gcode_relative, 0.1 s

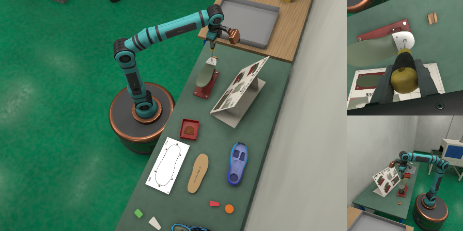R 538 255 325, 1 -1 -100, 20 98 0, 31. Base. Camera 750 -811 1588, -21 38 -90, 95 31 -9

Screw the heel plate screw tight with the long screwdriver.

G91 G1 X0.0 Y-0.1 Z0.0 A0.1 B0.1 C11.6 S21.5
